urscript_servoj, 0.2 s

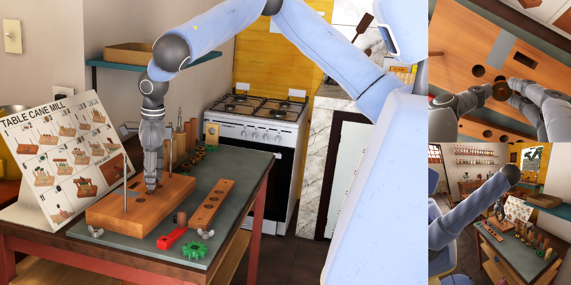R joints 126 3 -111 104 -65 29 -114, 648 159 95, 3 -4 -100, 56 -83 5, 22, tips 0 -22 175, 15 22 177, -15 23 177. Torso joints 510. Base. Camera -29 1018 573, 47 -82 -32, -85 -52 6
servoj([2.2077, 0.0583, -1.9407, 1.8137, -1.1430, 0.5123, -1.9932])
rq_move(218)
set_thumb([0.000, -0.022, 0.175])
set_index([0.015, 0.022, 0.177])
set_middle([-0.015, 0.023, 0.177])
set_torso([0.510])
set_base([0.000, 0.000, 0.0000])

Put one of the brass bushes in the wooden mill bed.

servoj([2.1950, 0.0504, -1.9480, 1.8030, -1.1389, 0.5015, -1.9965])
rq_move(243)
set_thumb([0.000, 0.001, 0.165])
set_index([0.015, 0.005, 0.170])
set_middle([-0.015, 0.005, 0.170])
set_base([0.000, 0.000, -0.0002])
